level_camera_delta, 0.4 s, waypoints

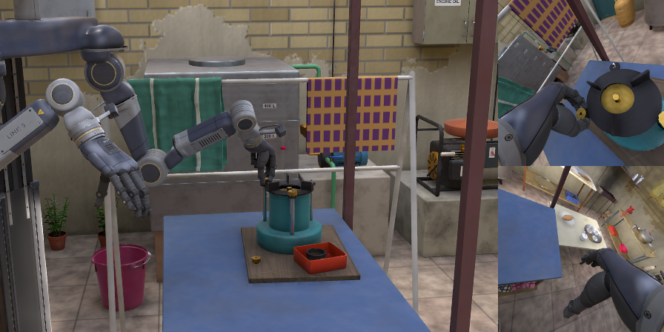R -253 404 1225, 0 100 0, 88 0 -48, 96, tips 15 -12 123, 21 106 124, 4 106 125, -13 107 122, -28 104 102. L 45 532 1857, 0 100 0, -44 0 -90, 18, tips 15 -30 124, 24 -63 126, 7 -65 125, -10 -40 64, -21 -40 58. Base. Camera 735, 0 26 97, 100 1 0

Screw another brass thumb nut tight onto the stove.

R499499501500500500500 L498500500500600500485t501489497i499506498m500504499r500500496l501500497 B500500500
